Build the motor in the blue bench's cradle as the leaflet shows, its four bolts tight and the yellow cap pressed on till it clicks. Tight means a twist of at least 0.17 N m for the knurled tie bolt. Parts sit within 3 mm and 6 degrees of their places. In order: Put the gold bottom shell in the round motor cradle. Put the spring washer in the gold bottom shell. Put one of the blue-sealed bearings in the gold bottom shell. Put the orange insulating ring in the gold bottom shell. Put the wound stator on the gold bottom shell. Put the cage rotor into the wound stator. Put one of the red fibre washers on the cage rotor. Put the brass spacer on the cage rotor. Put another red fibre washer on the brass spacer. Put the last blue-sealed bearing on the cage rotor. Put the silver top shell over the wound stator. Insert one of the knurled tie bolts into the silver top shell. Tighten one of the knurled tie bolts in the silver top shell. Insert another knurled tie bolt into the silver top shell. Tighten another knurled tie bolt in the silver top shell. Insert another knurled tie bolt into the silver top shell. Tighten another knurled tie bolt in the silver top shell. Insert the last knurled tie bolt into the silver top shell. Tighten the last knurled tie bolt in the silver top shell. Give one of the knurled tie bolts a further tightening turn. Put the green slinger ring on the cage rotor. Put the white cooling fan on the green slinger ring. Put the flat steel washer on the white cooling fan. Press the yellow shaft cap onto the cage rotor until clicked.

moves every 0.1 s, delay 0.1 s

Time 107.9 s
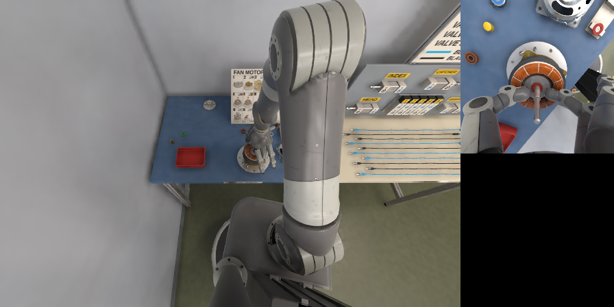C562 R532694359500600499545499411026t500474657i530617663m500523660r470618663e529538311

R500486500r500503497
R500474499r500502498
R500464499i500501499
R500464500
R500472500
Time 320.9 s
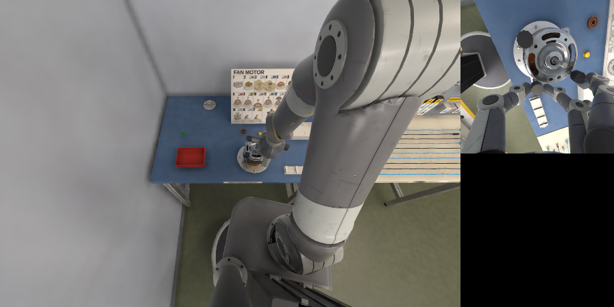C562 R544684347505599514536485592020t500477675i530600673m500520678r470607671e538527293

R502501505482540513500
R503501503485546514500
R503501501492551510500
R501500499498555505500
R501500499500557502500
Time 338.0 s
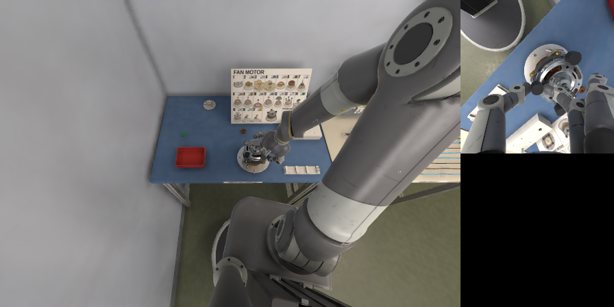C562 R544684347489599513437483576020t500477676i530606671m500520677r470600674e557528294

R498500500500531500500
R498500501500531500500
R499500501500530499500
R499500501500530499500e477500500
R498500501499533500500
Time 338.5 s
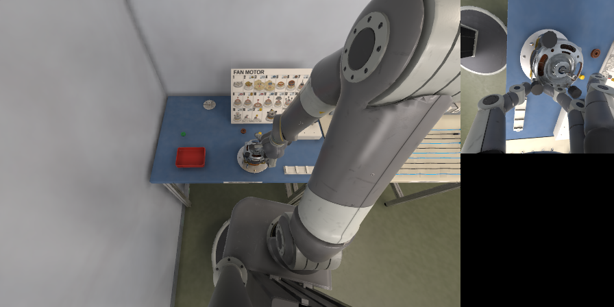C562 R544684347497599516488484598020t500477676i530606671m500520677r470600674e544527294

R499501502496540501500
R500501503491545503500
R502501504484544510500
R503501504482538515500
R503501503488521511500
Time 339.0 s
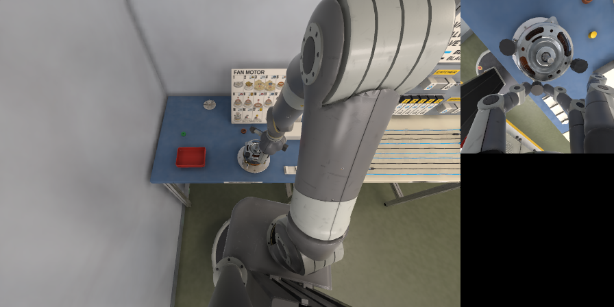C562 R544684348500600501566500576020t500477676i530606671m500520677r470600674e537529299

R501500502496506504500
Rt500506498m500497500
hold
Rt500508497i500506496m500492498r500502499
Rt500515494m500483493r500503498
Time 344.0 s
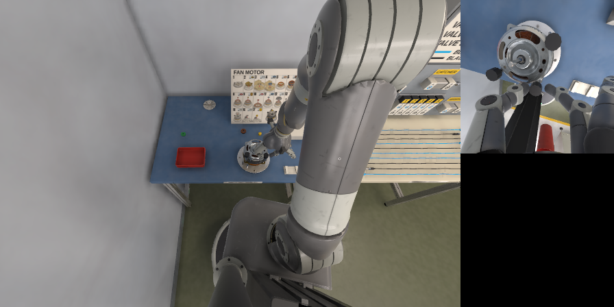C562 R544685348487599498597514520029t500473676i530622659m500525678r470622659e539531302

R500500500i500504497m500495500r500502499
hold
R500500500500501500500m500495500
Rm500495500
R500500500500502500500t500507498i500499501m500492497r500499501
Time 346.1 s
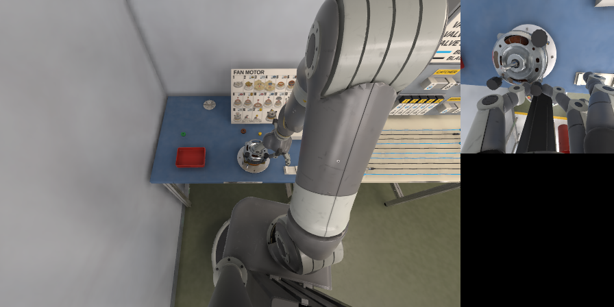C562 R544685347487599501599513496018t500476675i530596676m500518677r470600674e537530300

hold
Rr500498501
Rr500496502
hold
hold
R500499499500515501500
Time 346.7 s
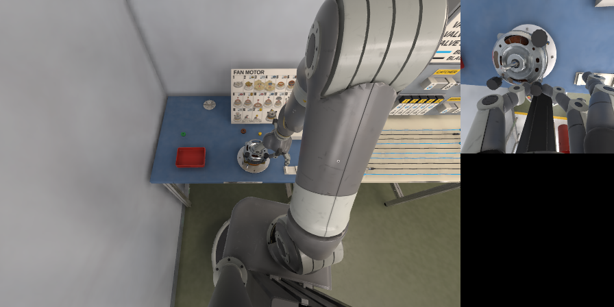C562 R544685347487599501599513496018t500476675i530594676m500518677r470595676e537530300

R500499499500526501500
R500499499499519500500
hold
R500499500500502501500
hold
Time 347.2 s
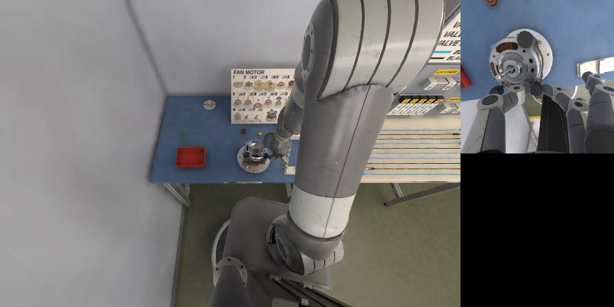C562 R544685347487599504595513472018t500476675i530594676m500518677r470594677e536530299

hold
R500499499500515500500
R500499499500526500500
R500499499500519501500
R500499499500508501500
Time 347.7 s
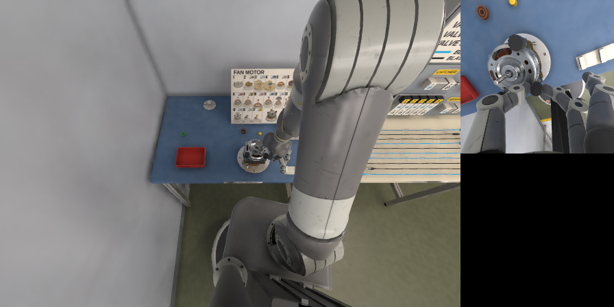C562 R544685347488599507587514452018t500476675i530594676m500518677r470594677e535529298

hold
hold
R500499499499515501500e492500498
R499499499499526501500
R498499498500519500500
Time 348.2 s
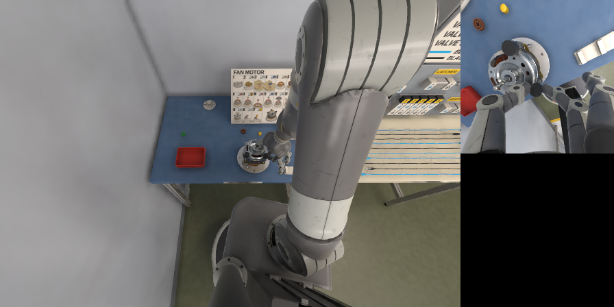C562 R544685347489599509578514439018t500476675i530594676m500518677r470594677e533529297

hold
hold
Rt500516494m500478491
Rt500505498m500492497
Rt500499500m500501500
Rt500498500m500502500
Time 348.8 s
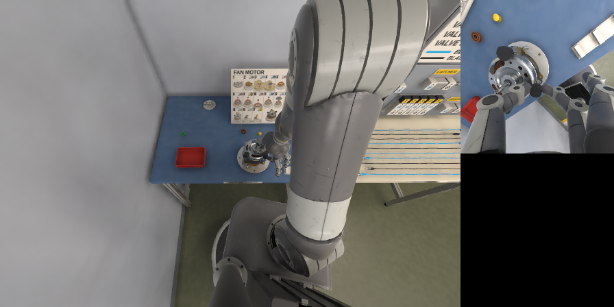C562 R544685347491599510571514431019t500476676i530594676m500518677r470594677e531529297

Rt500497500m500503500
Rt500496500m500504500
Rt500495500i500514492m500506500r500515492
Rt500497500i500520489m500506500r500517491
Rt500499500i500520488r500517490
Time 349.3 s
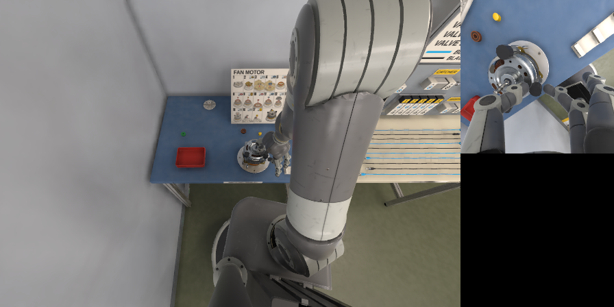C562 R544684347490599510570514430029t500471676i530597675m500523677r470597675e531529297

Rt500501500i500517488r500515489
R500499500i500511491m500501501r500513490
R500495500i500508494r500510492
R500490499r500506495
R500487499i500502499
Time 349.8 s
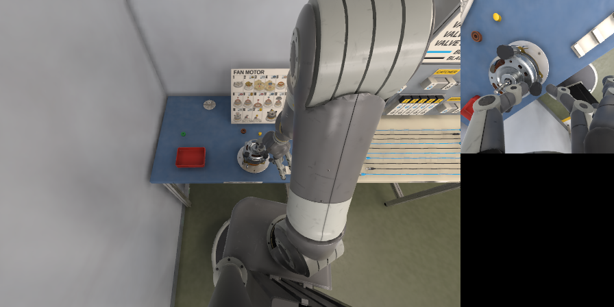C562 R544684347490599510571514431034t500470676i530623658m500528678r470622659e531529295

R500488500
R501493501
Ri500501499
R500500500i500502498
hold
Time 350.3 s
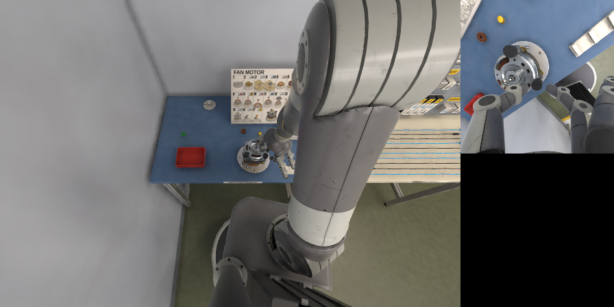C562 R544679347490599510570514430034t500470676i530623659m500528678r470624657e532527291

hold
hold
hold
R500501500
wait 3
R506499504500495500500t500499500m500501500
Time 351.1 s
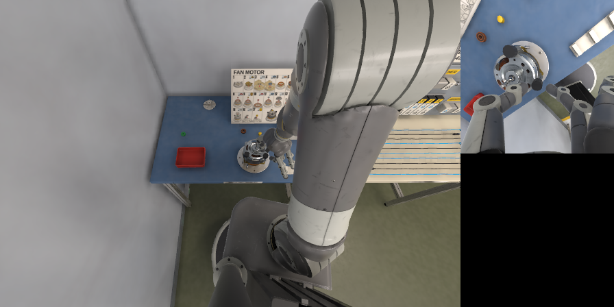C562 R544679347490599510570514430034t500470676i530623659m500528678r470624657e532527291

R511498509499489500500
R518498515499482499500
R523498519499476499500
R527498523499474499500
R530498525499474499500
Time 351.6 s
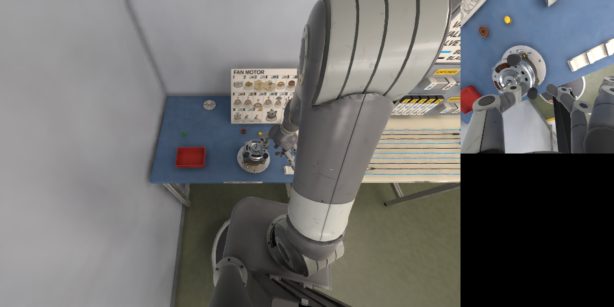C562 R551678353489599506586512451036t500469676i530623659m500528678r470624657e534529297

R533499527500473498500
R534499528500473498500
R535499530500474498500
R536500531500474498500
R537501530501473499500
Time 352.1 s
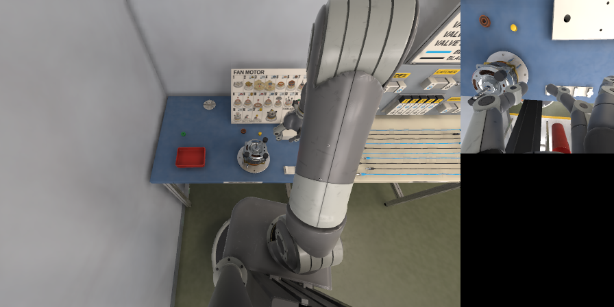C562 R569678368491600500600509500036t500469676i530623659m500528678r470624657e542536310

R537501530501473499500
R537500531501473498500
R537501531501473498500
R536501530502474498500
R537501529502474498500
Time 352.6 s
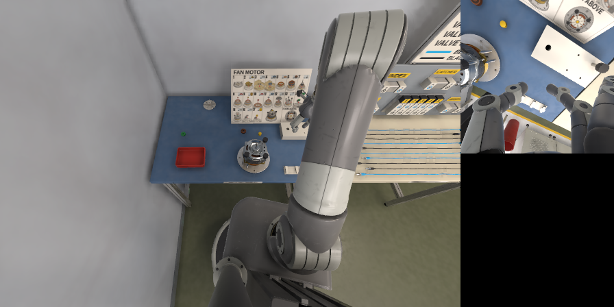C562 R589678385495600496586507550036t500469676i530623659m500529678r470624657e554546322

R535502529502473499500
R533503528502473499500
R532503526502474499500
R530503524503474499500
R527504522503475499500
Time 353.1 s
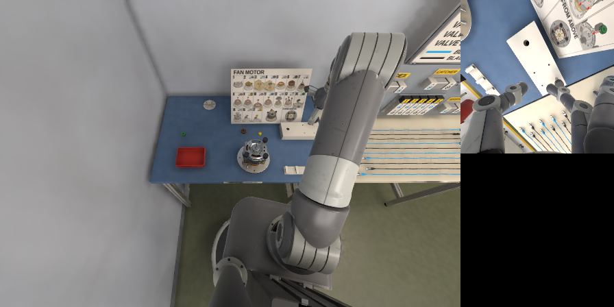C562 R608679400498600497550504586036t500469676i530623659m500529678r470624657e567558330

R522505518502477499500
R516505513502483499500
R510505508502489499500
R505502504
R502500501500499500500
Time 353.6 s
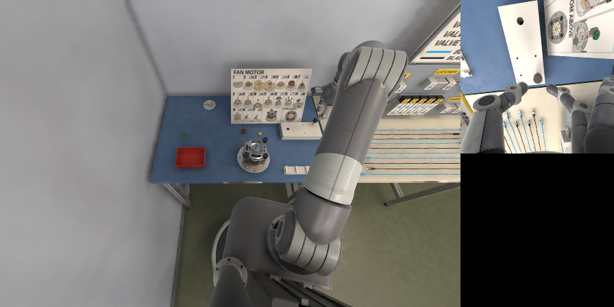C562 R619682409500600500515500599036t500469676i530623659m500529678r470624657e576566334

R500500500500500500500
hold
hold
hold
hold
R500511500
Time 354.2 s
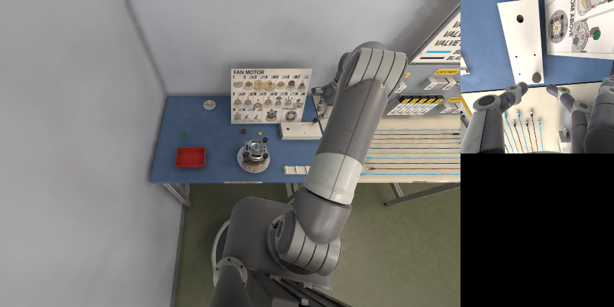C562 R619682410500600500514500599036t500469676i530623659m500529678r470624657e577567334

R500521500
R500526500
R500524500
R500518500
R500512500
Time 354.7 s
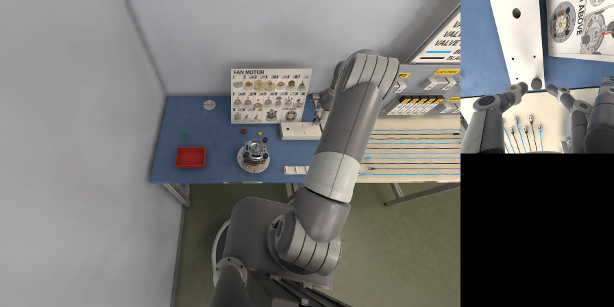C562 R619692410500600500514500599036t500469676i530623659m500529678r470624657e578572336

R500506500
hold
hold
hold
hold
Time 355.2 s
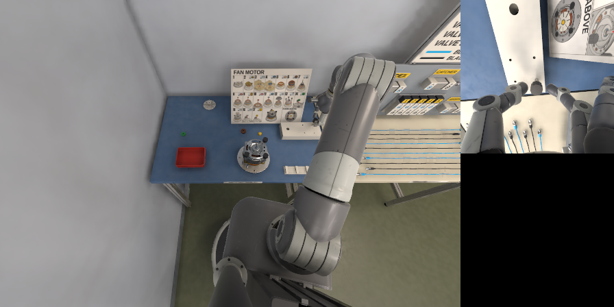C562 R620696410500600500514500599036t500469676i530623659m500529678r470624657e579574337

Rt500505500i500502498m500494500
hold
Rt500505500m500494500
Rt500505500m500495500
Rt500501500m500498499
Rt500506499i500501499m500490497r500498502
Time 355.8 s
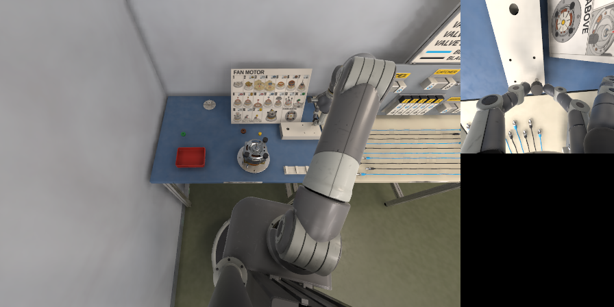C562 R619696410500600500514500599024t500475676i530622660m500522679r470624657e578574337

Rt500510496i500497502m500483493r500493506
Rt500513495i500493505m500480492
Ri500492506m500483493r500492506
Ri500495504r500492506
Ri500498501m500483494r500492506
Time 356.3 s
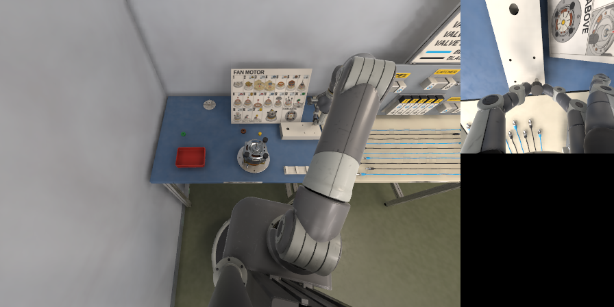C562 R619696410500600500514500599019t500477675i530611668m500519677r470617663e578574337

Rr500492505
Rr500492505
Rt500511497i500503498r500492505
Ri500504497r500492505
R500493500t500510497m500484494r500493504
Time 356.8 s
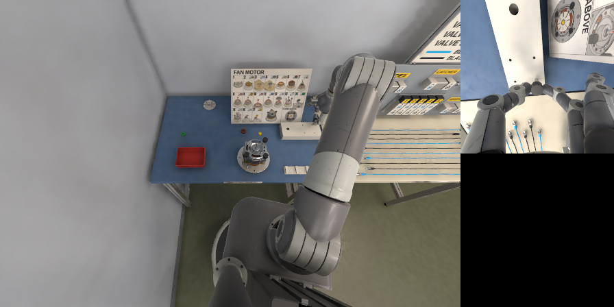C562 R619696410500600500514500599019t500477675i530604673m500519678r470604672e578574337

R500482500r500496502
R499469500500498500500t500509497i500505497m500485495
R499459499500495500500t500508497m500486495r500498500
R494456497500489500500m500487495
R486460494500480500500r500497501
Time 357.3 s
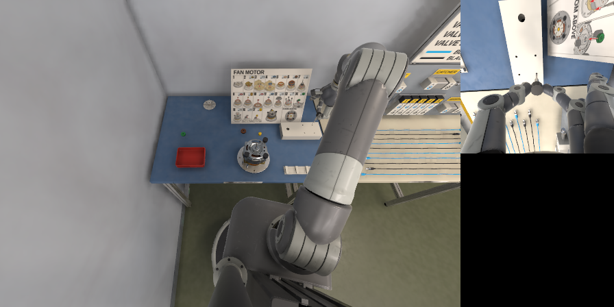C562 R619681409500600500508500600019t500477675i530606671m500519678r470597675e577567334

R477469491499475500500m500488496
R469477488499473500500r500498501
R463484485499473500500
R458488483499473500500t500507498
R455491482499473500500
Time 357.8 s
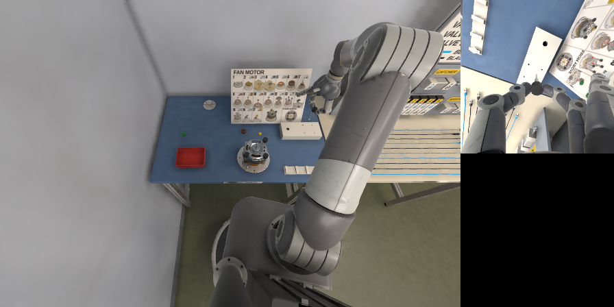C562 R603667403500600501460500592019t500477675i530608670m500520678r470595676e572551323

R452494482499473501500
R451495481499474501500
R451496480500475500500
R452497480500476500500
R452498480499476500500
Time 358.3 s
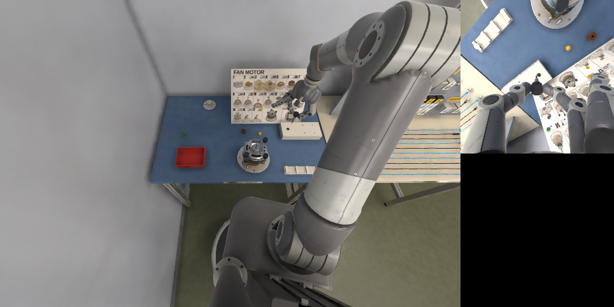C562 R577664392500600501421500561019t500477676i530608670m500520678r470595676e563539313

R451499481499476500500t500507498m500489497
R451499481499475501500
R451499480499475501500m500489496
R452500480500474500500t500506498m500490496
R453502481500473500500t500505498m500491497
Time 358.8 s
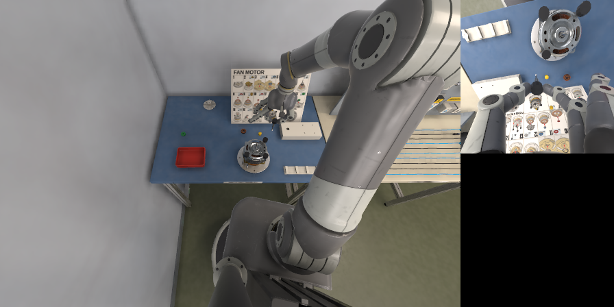C562 R550664381500600500402500517019t500477676i530608670m500520678r470595676e556533305

R455502483500473501500m500492497
R459503484499474501500r500501500e488497496
R465504485500474500500
R471505488500475500500t500506498m500491497r500499500
R479506492499478501500m500490496r500499500
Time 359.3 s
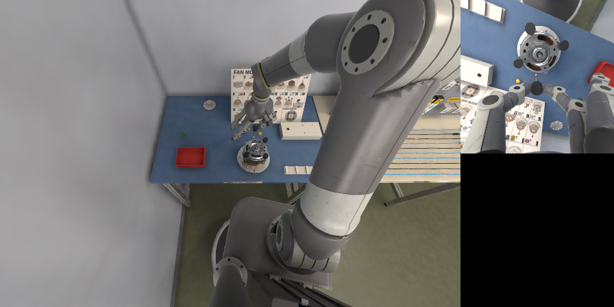C562 R529665373500600500404500471020t500477675i530608670m500520678r470596676e550530301

R488507496499482501500t500507498m500489496
R494508498500488500500
R497507498500494500500
R499503499500498501500
hold
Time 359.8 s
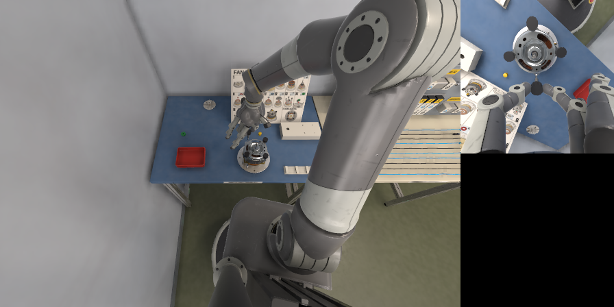C562 R522669370500600500417500444019t500477675i530608670m500519678r470595676e549532304

hold
hold
hold
hold
hold
R500509501500500501500
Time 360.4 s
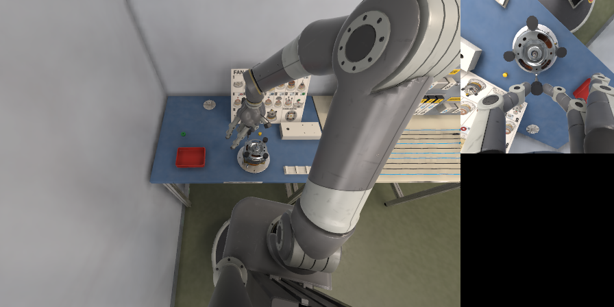C562 R522669370499600500417499444019t500477675i530608670m500519678r470595676e550532304

R500517502500500502500
R501516502500500502500
R501511500
R500511499
R500514500
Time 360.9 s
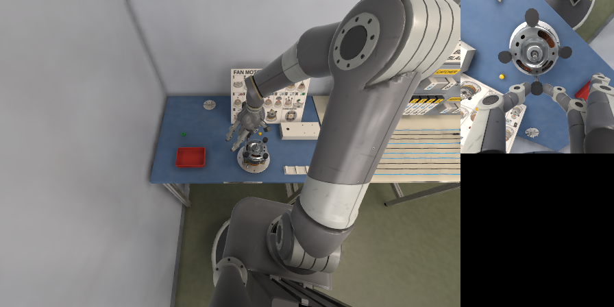C562 R522676371497600500417497444019t500477675i530608670m500519678r470595676e551534308

R500515500
R500513500
R500509499
R500506500
R500503500
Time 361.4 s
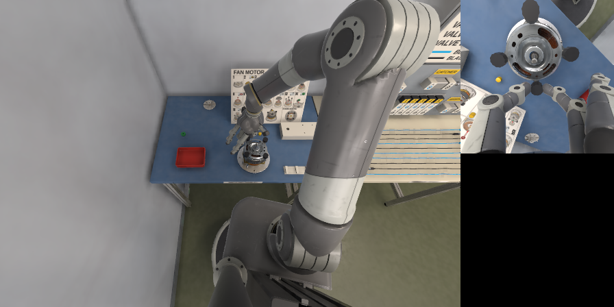C562 R522683371497600500417497444019t500477676i530608670m500519678r470595676e550538313

R501501500
hold
hold
R501501500501521499500t500505498m500491497
R500501501501543498500t500504499m500492498
R499501501500552497500i500501499m500492498r500501500
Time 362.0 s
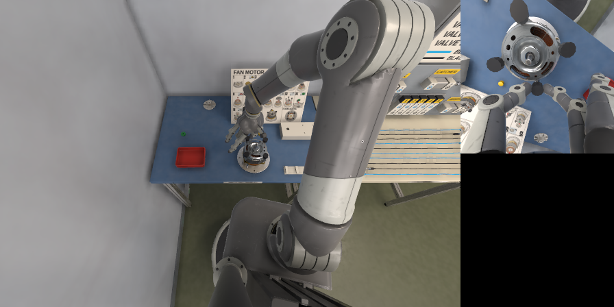C562 R522683371498600501407499463019t500478675i530608670m500520678r470595676e549538313

R500501502499554497500r500502499
R500501502499555497500i500502498r500502499
R500501502499555497500r500503499
R501501502498556497500t500503499i500506496m500493498r500503499
R501501502498557498500r500503499
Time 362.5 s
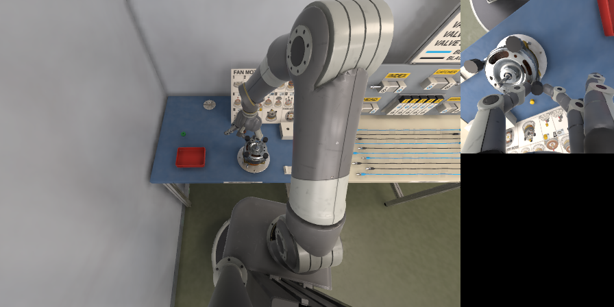C562 R522683371503600498421504561020t500477676i530604673m500520678r470598675e536537312

R501501502498557499500i500507495m500494498r500502498
R502501501498556499500i500506496r500503498
R502501501498556500500t500505498m500494498r500502499e486504502
R502501501498556501500
R502501500499556501500i500501499r500499501
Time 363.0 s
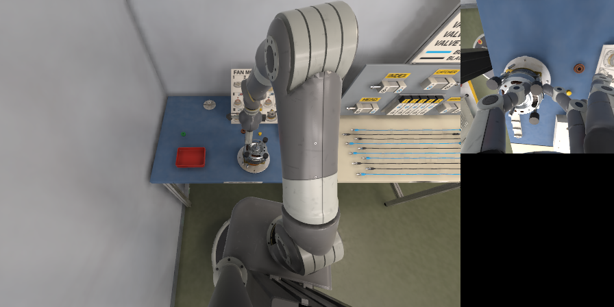C562 R523684372499600492516508598020t500476676i530611668m500519678r470602673e528540313

R502500499500556500500
R500500499503546496500
R499500499507532491500i500497501r500499500
R498500499509524487500i500496502r500499500
R498500499508522486500i500495503
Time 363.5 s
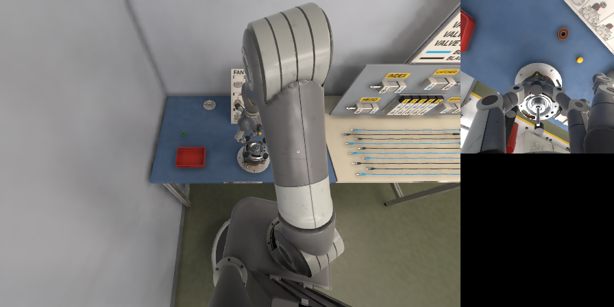C562 R523684371500600498582501557020t500476675i530610669m500519678r470601674e519539309

R499500500505530488500t500505499i500493504
R499500501503544492500
R500500502501553496500
R501501502500555499500
R502501502500556500500
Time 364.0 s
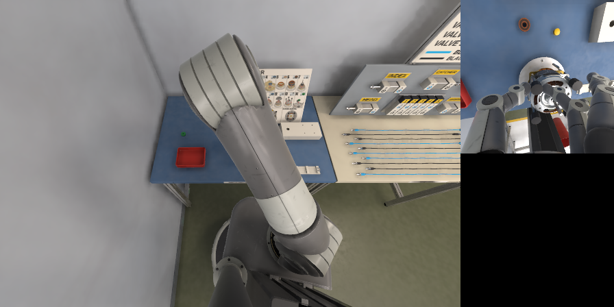C562 R522683371517599496596483480020t500476675i530601673m500520678r470600674e499546303

R502501501500556500500
R502501501500556500500
R502501501500556500500
R503501500500556501500
R502501500500556501500
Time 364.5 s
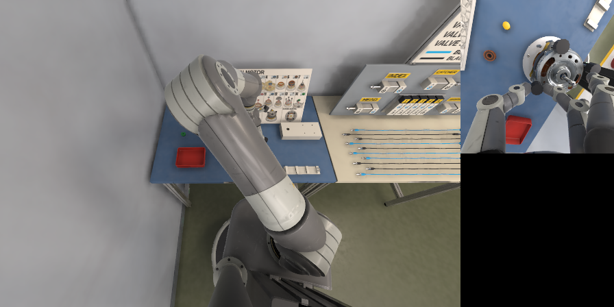C562 R522683371505599484528484405020t500477675i530601673m500520678r470600674e490556307

R502501500499541500500
R501501500499518500500
R501501499
hold
Ri500499500m500493498
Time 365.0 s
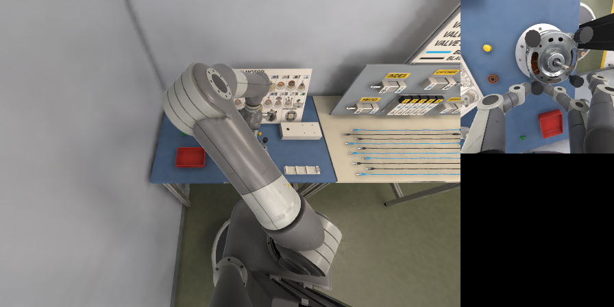C562 R522683371497599484481483403020t500477675i530601673m500520678r470600674e487560309

Rt500502500m500496499
Rt500499500i500501500m500501500
R501501499500485500500t500498500i500501500m500502500
R500501499500462500500t500497500m500503500
R499500500500448500500t500497500m500503500
R498500500500444500500
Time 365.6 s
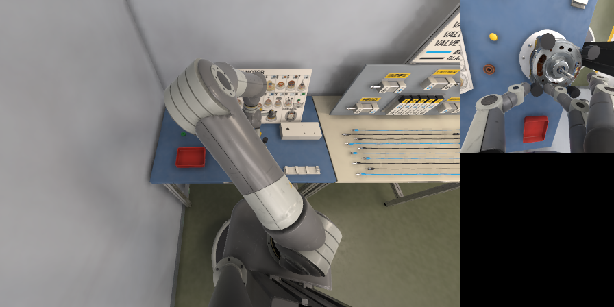C562 R522684371502599483508483402024t500475676i530601673m500522678r470600674e489558309

R498500499500443500500
R499499499500444500500t500501500i500510494m500502500r500511494
R500499499500444500500t500501500i500516490m500501500r500516490
R500500499500444500500t500500501i500516489r500516489
R500500499500445501500t500499500i500512491r500513491
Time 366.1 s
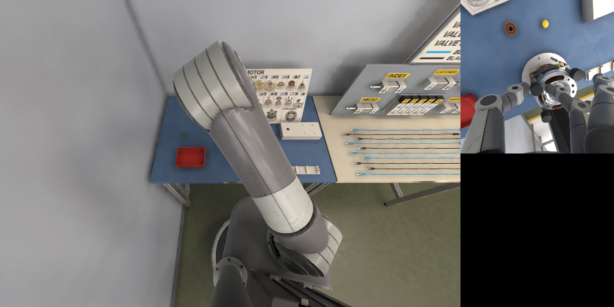C562 R522684371516599495594483472029t500473676i530613666m500525679r470612667e496549305

R501500499500446504500r500508494
R502499499498455508500i500505496r500505496e536483504
R503499501495468511500i500503497
R502500502493476513500r500505496
R502501502491479514500i500502498
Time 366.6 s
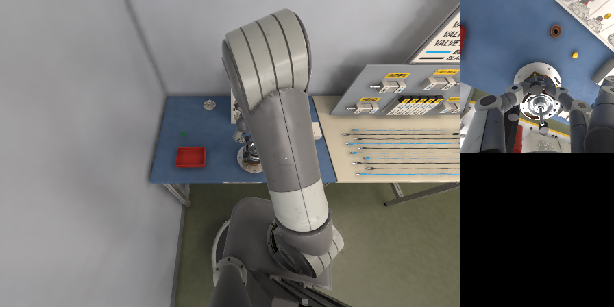C562 R523684371503600501585497552029t500472676i530622659m500525679r470620661e513540306

R502500502492473512500i500504496
R500500502494459507500r500501499
R499500501497449502500
R498501500499445500500i500503497
R498500500499444500500
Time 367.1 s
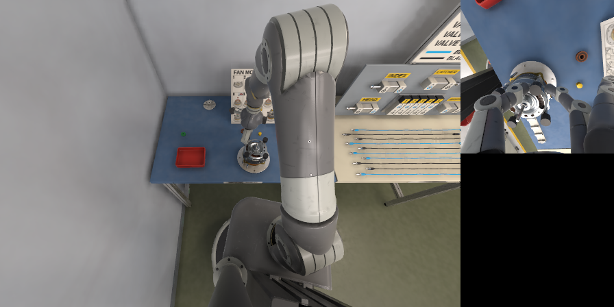C562 R523684372496599487527513595030t500472676i530622660m500525679r470624657e527541315

R499500500499444500500
R498500499500444500500
R498500499500445500500i500503497e500497496
R498499498500445500500
R498500498500444499500
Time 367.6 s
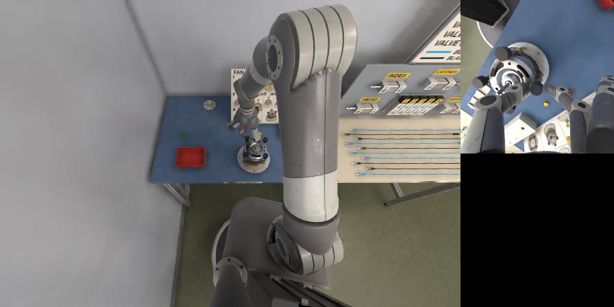C562 R522684372509599490428514568030t500472676i530620661m500525679r470624657e529541315

R500500498500444499500i500503497
R500500498500444500500
R501500498500444500500i500503497
R501500498500444500500i500503497
R501499499499451503500i500506494
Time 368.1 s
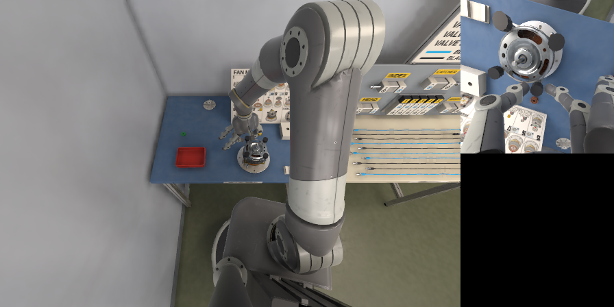C562 R522684371514599503403514479030t500472676i530618663m500525679r470624657e534538312

R502499500495465507500
R503499501491475510500
R502500502489478511500
R501500502489475509500
R501500501489464507500e542523521
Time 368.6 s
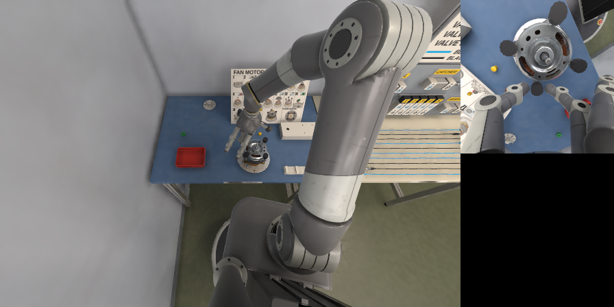C562 R522684371499600497438497422030t500472676i530619662m500525679r470624657e551539315

R500500501491459505500e545528522
R502500502495474503500
hold
R498500499
hold
